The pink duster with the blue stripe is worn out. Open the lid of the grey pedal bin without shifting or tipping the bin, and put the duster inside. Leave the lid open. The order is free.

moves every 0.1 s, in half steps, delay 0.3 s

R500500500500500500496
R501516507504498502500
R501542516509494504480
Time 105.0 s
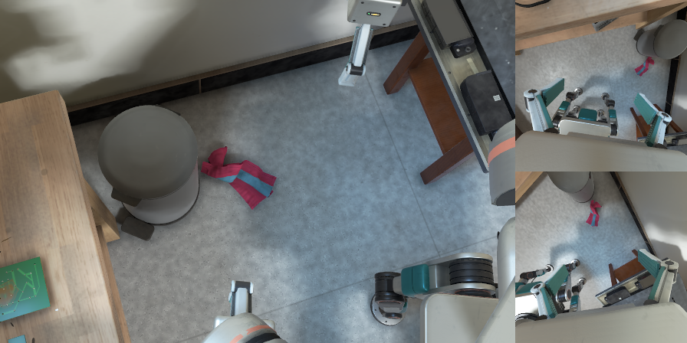C572 R555693365500600500509500600144e627584369 L509682242500600500509500600144e506621158

R490576515511488514500
R472604506508482524483
R452614489503478535500e495584560
R435612473497478543483e499600564
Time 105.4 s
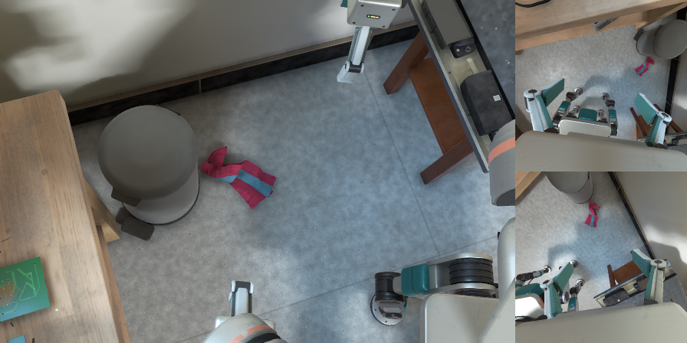C572 R555696366499600502508498600124e627585370 L509681242500600500509500600144e506621158

R423604457492480547500e499614564
R415600447491482549484e494626562
R408598437498484546500e480648564
R404600432505488540489
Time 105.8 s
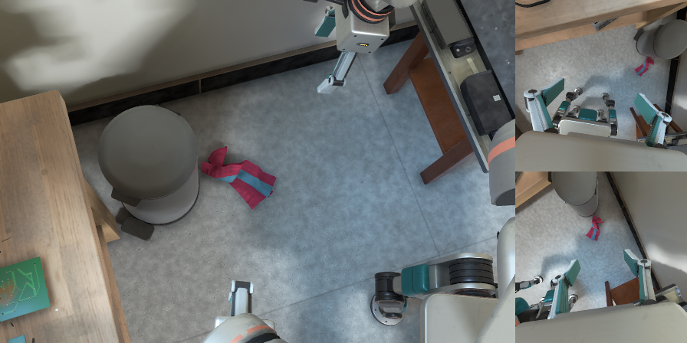C572 R548713365481598503498497600095e625596378 L509682242500600500509500600144e506621158

R400596428517492533500
R396592431531496524493
R397586433541498516500
R400578440549502509497
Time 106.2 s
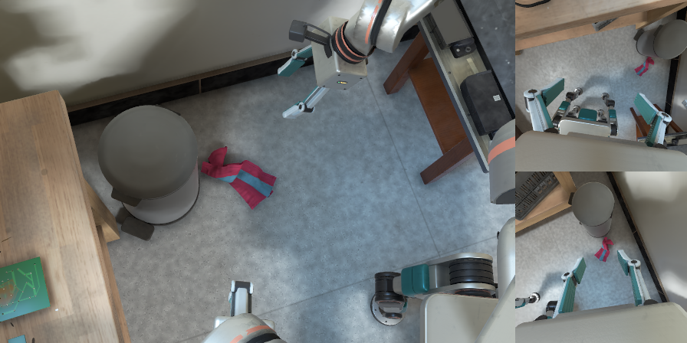C572 R534729356460591499490497599072e623617388 L509681242500600500509500600144e506621158

R409570444552502503500
R417562448554502500500e377720428
R422560450554500495500
R424558451555500493500
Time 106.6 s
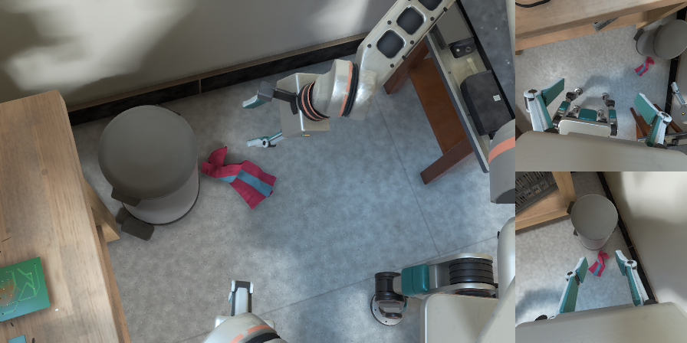C572 R519743346453587516489476596062e608652392 L509682242500600500509500600144e506621158

R424558451554500491500
R425558449555500489497
R421562448555498489500
R417566443555496489500e399590356
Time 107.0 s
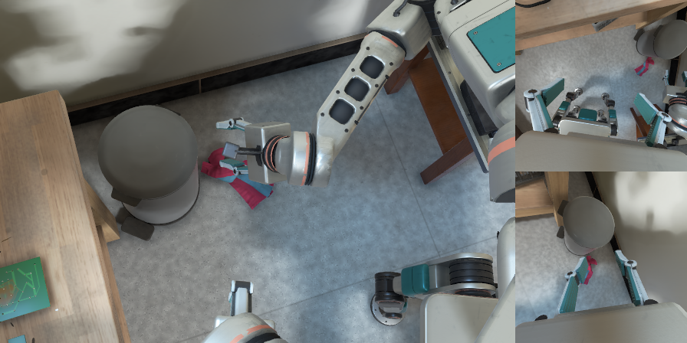C572 R507753339455580540488451586062e590684380 L509681242500600500509500600144e506621158

R409572440552494490500e398570354
R404576437549492491500e396550346
R399582434546492494500e397532342
R394584434540492495500
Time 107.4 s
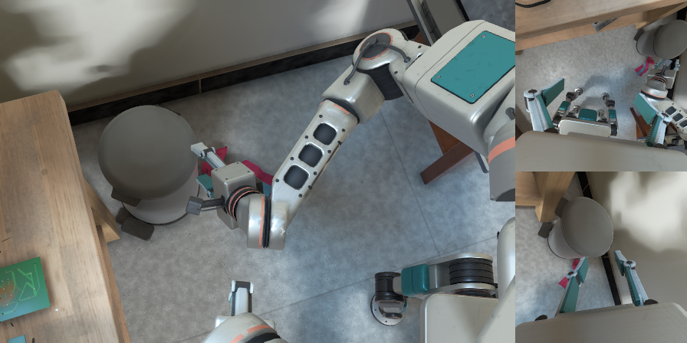C572 R495763330459568560484429569059e574704360 L509681242500600500509500600144e506621158

R397580438532492498500
R403576443522492500500
R413570450515492501500
R425560458509494500500
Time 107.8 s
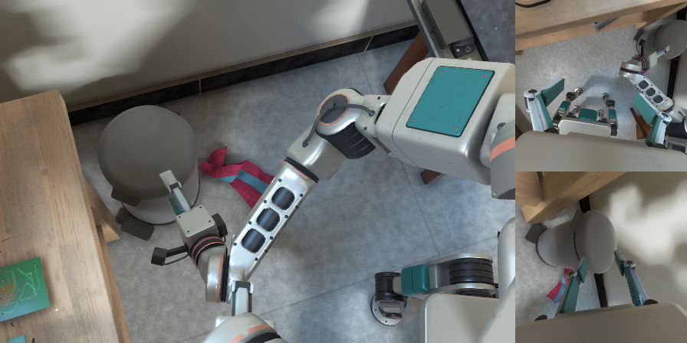C572 R479777320459553574479416549059e558711335 L509681242500600500509500600144e506621158

R436550466
R456532481500496500500
R476518490
hold
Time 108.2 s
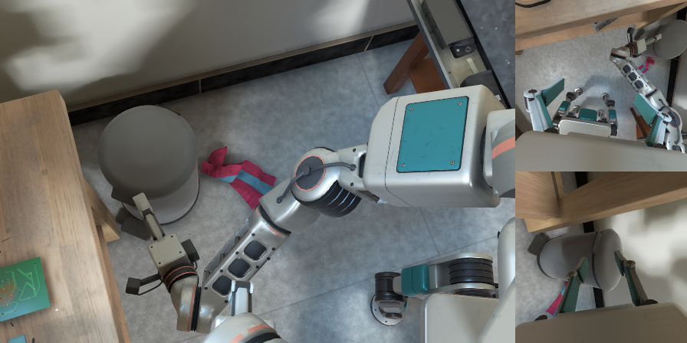C572 R466788312457546578478411540059e548710309 L509682242500600500509500600144e506621158

hold
R498500499500500500500 L500500500
hold
hold
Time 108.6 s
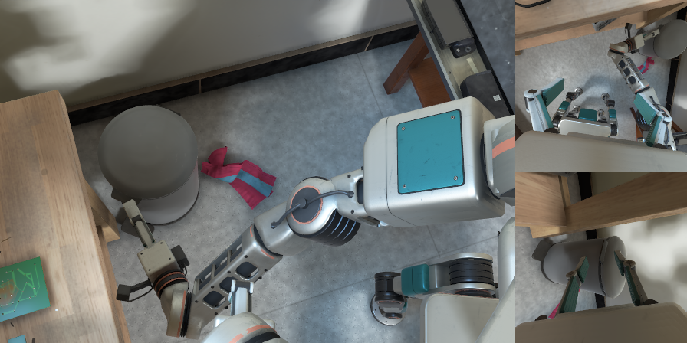C572 R462791310456546577477411540059e545708297 L509682242500600500509500600144e506621158

hold
R490502515
R481504529
R472506542
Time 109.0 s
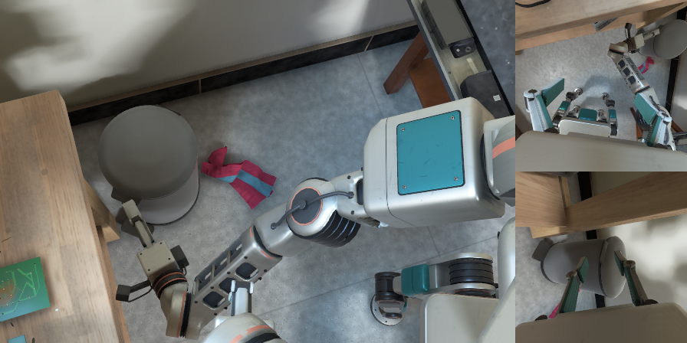C572 R462791310456546577477411540059e545708296 L509682242500600500509500600144e506621158

R471508546
R471506546
R472500542
R479492534497500501500
